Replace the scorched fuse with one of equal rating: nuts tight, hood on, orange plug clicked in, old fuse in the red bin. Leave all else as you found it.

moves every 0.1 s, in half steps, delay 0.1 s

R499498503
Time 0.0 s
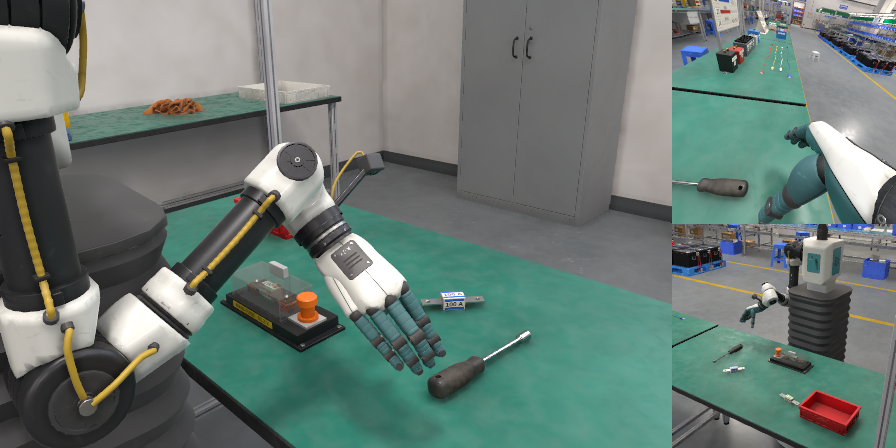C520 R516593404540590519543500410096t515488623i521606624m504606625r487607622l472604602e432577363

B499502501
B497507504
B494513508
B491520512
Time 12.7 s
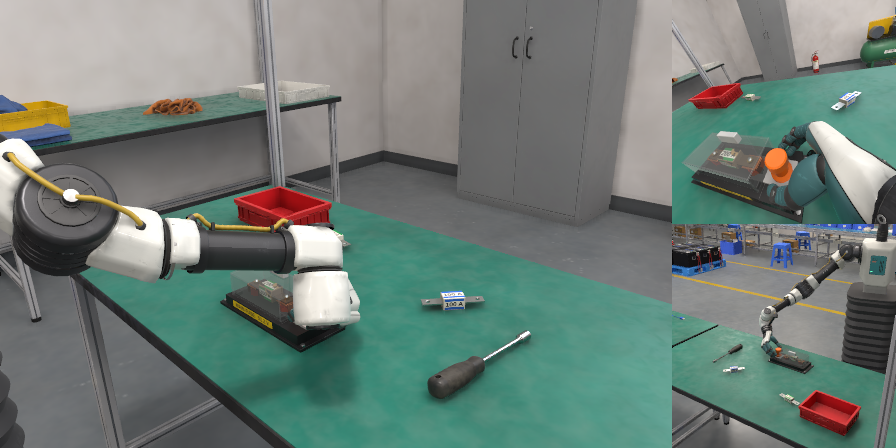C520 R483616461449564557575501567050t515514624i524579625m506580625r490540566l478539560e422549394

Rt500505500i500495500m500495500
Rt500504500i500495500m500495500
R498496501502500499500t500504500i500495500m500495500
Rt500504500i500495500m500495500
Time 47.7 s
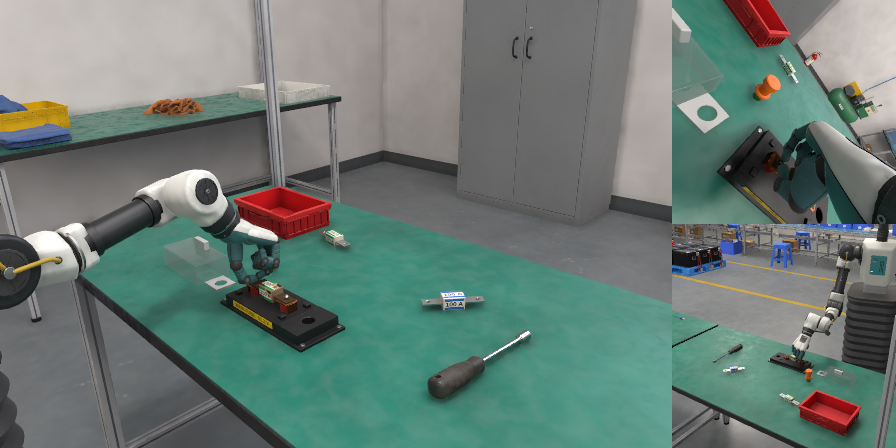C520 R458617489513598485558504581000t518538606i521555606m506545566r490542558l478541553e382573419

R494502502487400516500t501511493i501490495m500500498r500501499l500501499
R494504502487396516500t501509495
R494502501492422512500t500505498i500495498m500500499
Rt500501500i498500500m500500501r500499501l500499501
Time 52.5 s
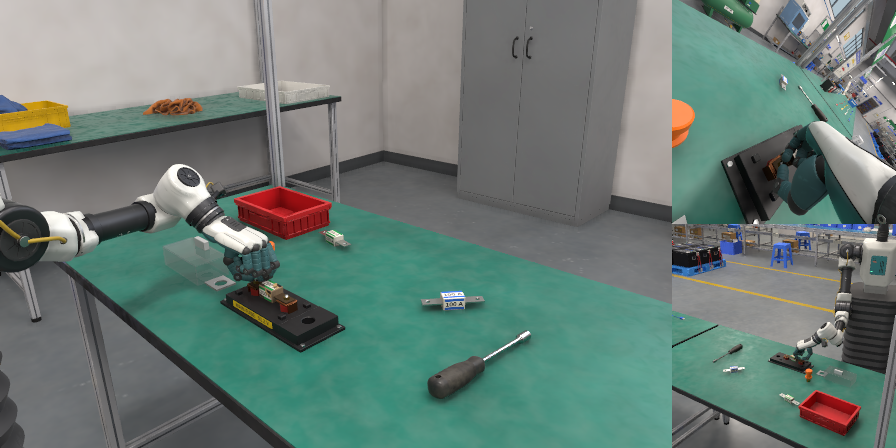C520 R457617488512598487595485472000t518536606i519557608m507544571r490540564l479539557e376569438

R499498498491432510500t500506497i501492496m500500497l500500498
R499498498490406513500t500507497m500500497r500501498l500501498
R500498500488402512500i502491495m500500497l500501498
R500498500488402512500t500508496i502490495r499501498
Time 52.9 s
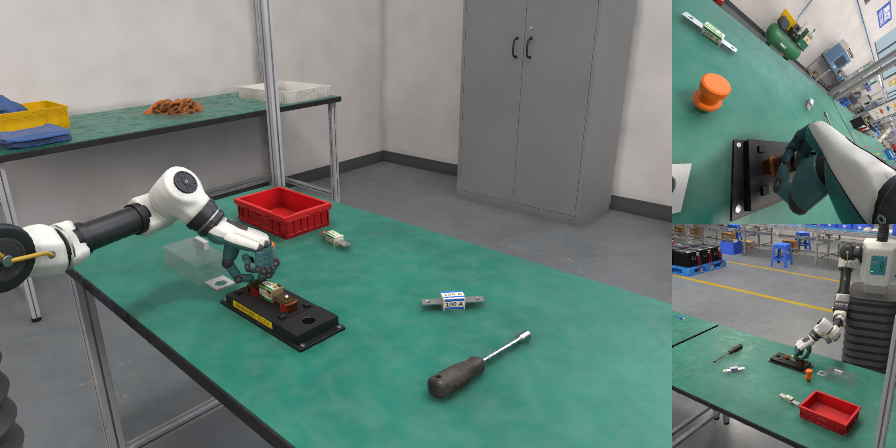C520 R457617488511598487597492523000t518537606i518557608m507544568r491540560l479540555e375572430

R498500501490404513500
R498500501490404513500t501510494i502489494m500501498r500501498l500500499
R496500502488404512500
R496500502488400512500
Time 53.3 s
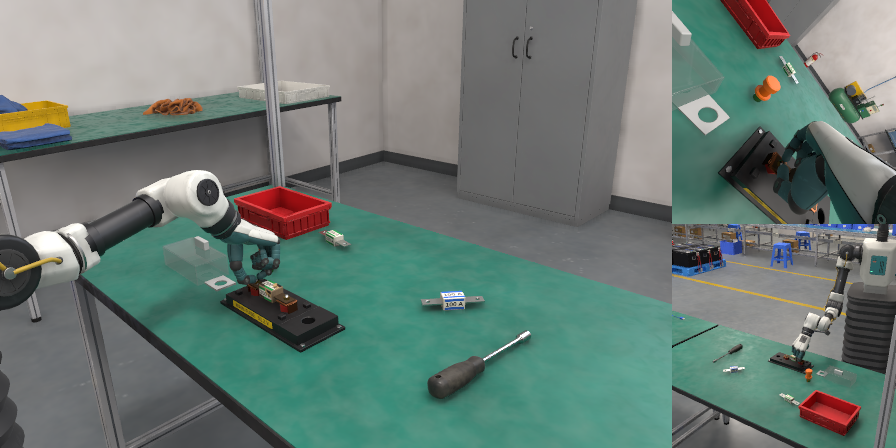C520 R458617489512598487558504582000t518537606i519557608m507544565r490542558l478541553e382573418

R496500502488400514500t501512493i502488493m500500499r500501498l500501498
R494502502487398516500t501511493i502488494m500500499
R494500501490422513500t501505497i499494497r500500499l500500499
R495500498499466507500t502500500i493501500m500500501r500499501l500499501
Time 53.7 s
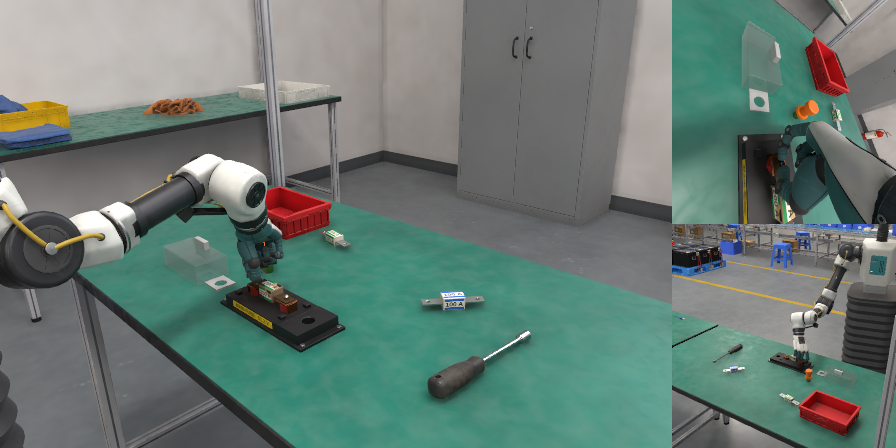C520 R458617490512598487488515598000t515537606i526555607m507545564r490542557l478542551e398567418

R497498497504520498500t502498500i493504500m500500501
R499496494508568492500t501497500i497503500
R498494494512594488500i499502500
R497492497513600486500t500499500
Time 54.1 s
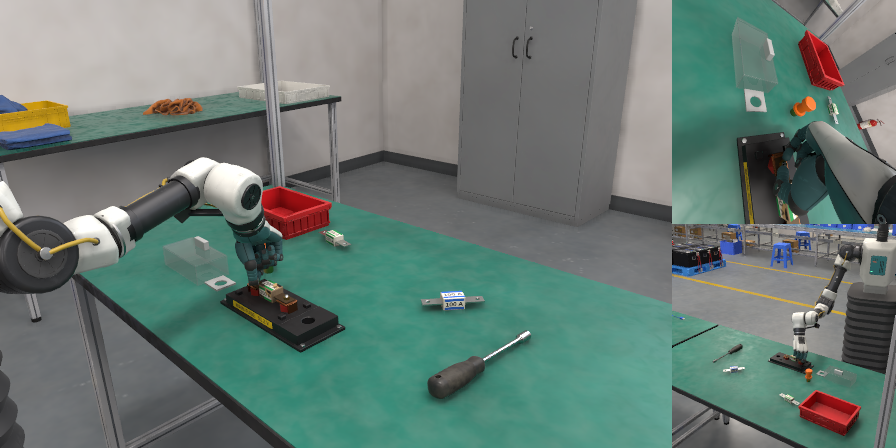C520 R458618489511599487513512598003t517534606i518560608m507545565r490541558l478541552e397568416

R497492499512598486500
R497494499512596486500
R497496499510596487500m500500501r500500502l501500502
R496498502510594487500m500499505l501499504
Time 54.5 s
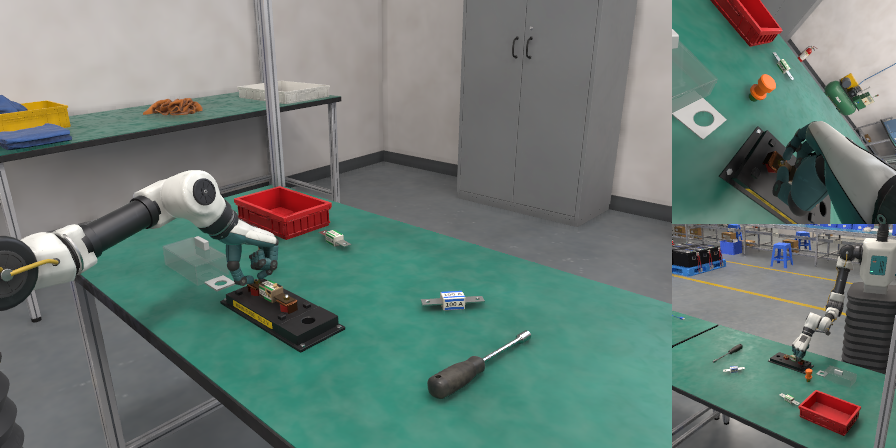C520 R457617488510599488576500565003t517534606i518560608m507545565r490541558l478541552e381574418

R496498502509596485500t500502500i500498500m500499510r500499507l501498507
R496496502509598485500t500505500i500495500r500499507
R495496504511602485500
R497496503508574488500i500501500
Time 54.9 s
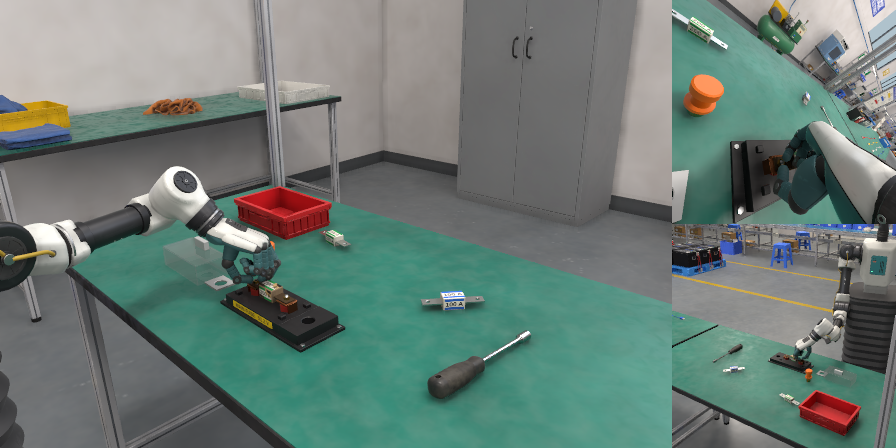C520 R457618488511599488599489497000t517537606i518557608m507543574r490540565l479539559e375572431

R496498502502532495500t501500499i501498499m499500500
R499498498497482503500t501502498i501495497m500500498r500500498l500501498
R502498499491434510500i501494497m500500497r500500497l500500497
R500498500489408511500t501504498i501494497m500500497
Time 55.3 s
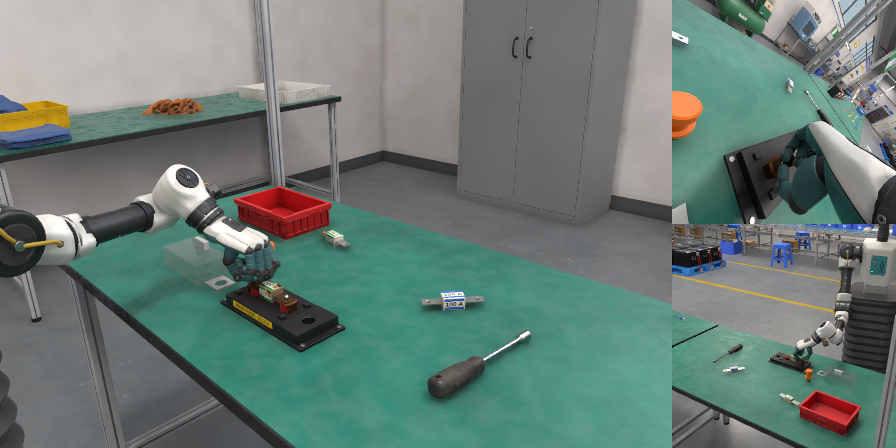C520 R457618488511599488598488488000t518536606i519557608m506544573r490540565l479539559e376570436

R500498500489404511500t501506497i501494497m500500497r500500497l500500497
R498498501489404511500i501493497m500500497r500500497
R498498501489404511500t500507496m500500497
R498498501489404511500i501492496m500500497r499501498l501501498
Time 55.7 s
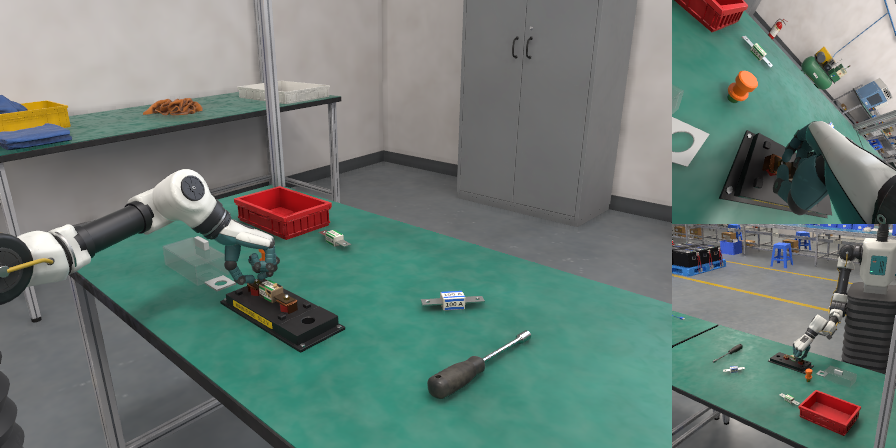C520 R458617489511599488582497556000t518536606i519557608m506544569r491540561l478539555e377574423

R496498502488404514500t501508495i502491496m500500497
R496500502488400514500
R496500502488398514500t501509495i502490495m500501498r500501498l500501499
R494500501488398514500
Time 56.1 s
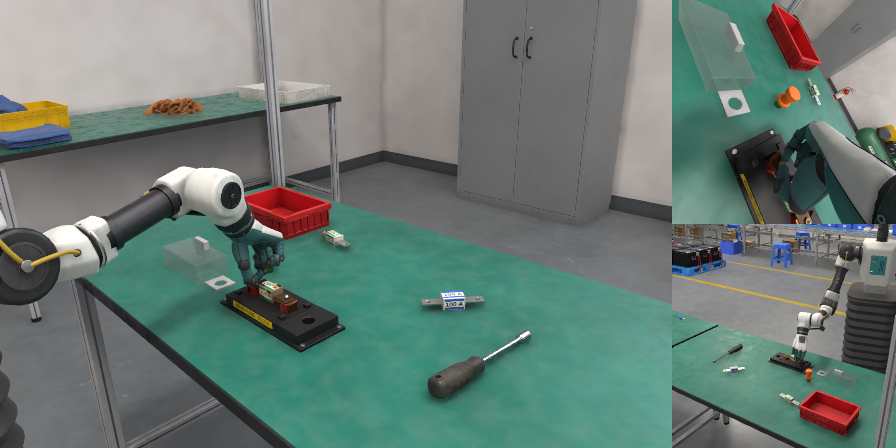C520 R458617489512599488524509597000t517536606i519557608m507544566r490541560l479540554e390571416

R494500501491422510500t500505498i500495498r500500499
Rt501500500i501500500m500499501r500499501l500499501
R496498495503518501500t500498500i500503500
R496498495508566494500t500497500
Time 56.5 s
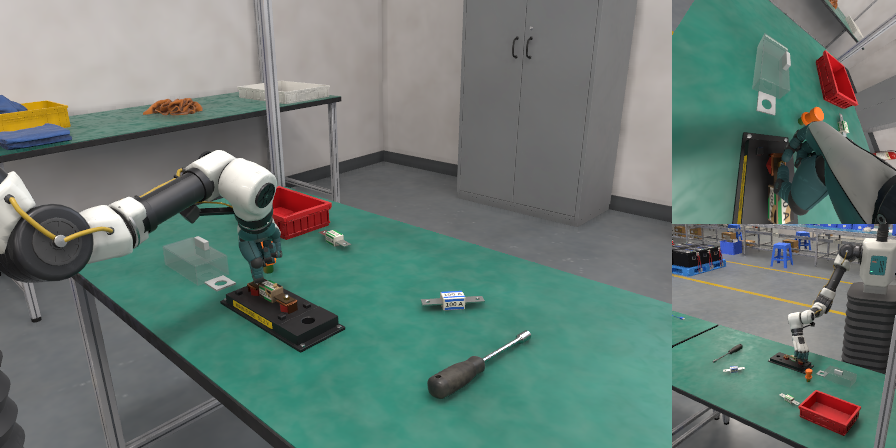C520 R458617490512599488483514598000t517536606i519557608m507544566r490541559l478540553e401566419

R498496494511594489500t500498500
R497494497512600488500
R497494499512600486500
R497494499510598487500
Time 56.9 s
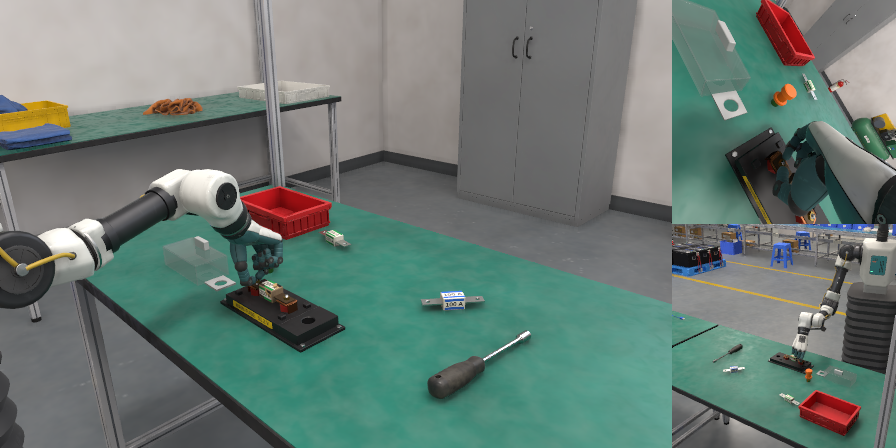C520 R457617489510599489548505588003t517534606i519560608m507544566r490541559l478540554e389572415

R496496500510598487500m500500501r500500501
R496496502510596487500i500501500m500500504r500500502l501500502
R496498502510596487500t500502500i500498500m500500508r500500506l501499506
R496498502510598487500t500505500i499500500
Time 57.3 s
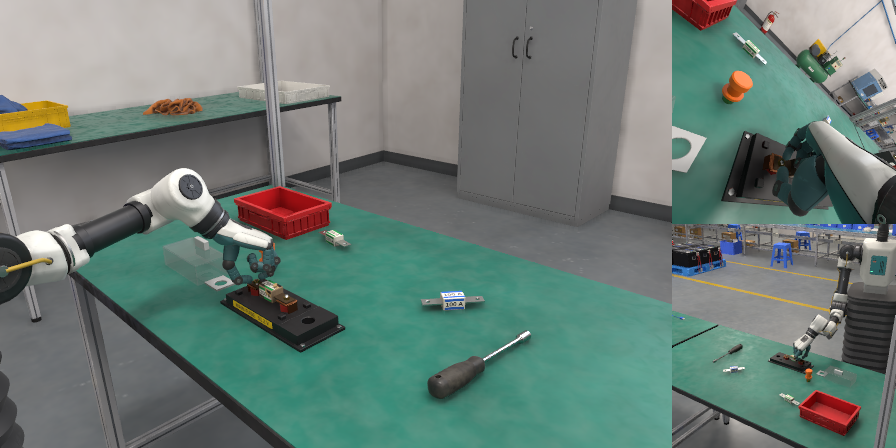C520 R457617488510599489594495534003t517534606i519560608m507543569r490541561l479540555e377574423

R496498502510602487500r500500504
R496496502506578489500
R498496501501536493500t501499500i500499500
Rt501502497i501495498m500500498r500500498l500500498
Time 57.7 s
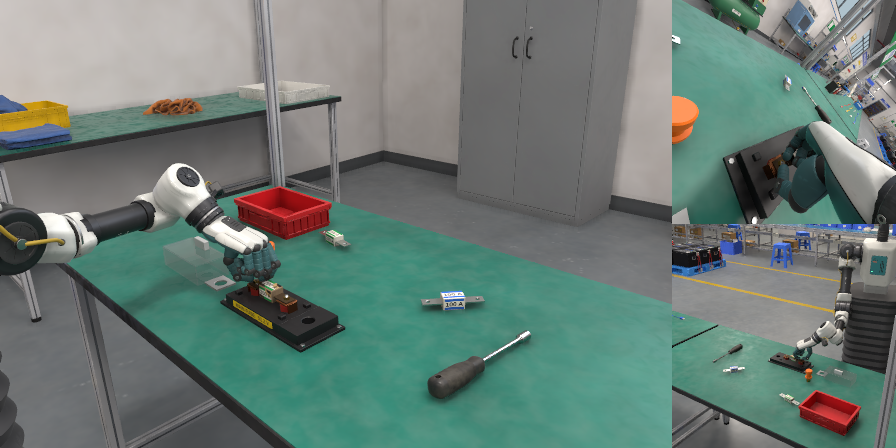C520 R456617488511599489595486473000t517537607i518560607m507543574r490541566l479539560e376569437

Rt502507495i502491496m500500497r500500497l500500497
Rt501508495m500500497r500500497l501500497
Rt501510495i501492496m500500497r500500497l501500497
R498498501497474503500i501491495m500500497r500500497
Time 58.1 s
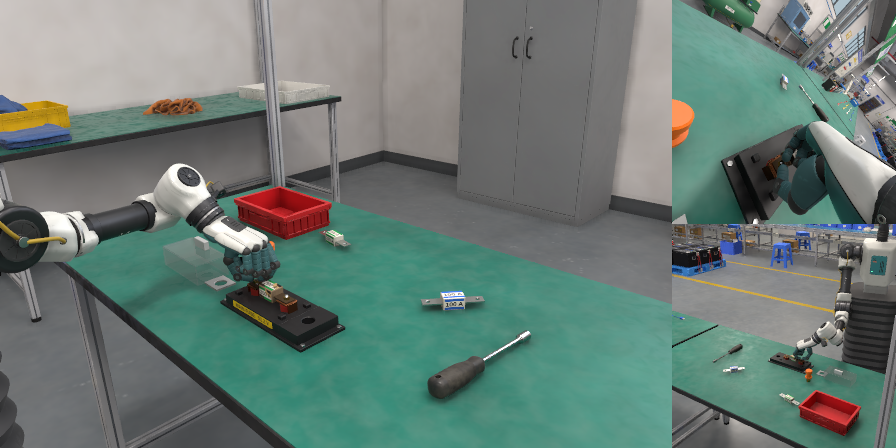C520 R457617488511599488595486473000t518536606i519557607m507543571r490540563l479539557e377569438

R500498500493432509500t501511494m500500497r500500497l500500498
R499498498490408513500t501512493i502490494m500500497r500500497l500500498
R500498500489402511500
R500498500489404511500t501512493i502489494m500500497r500501497l500501498
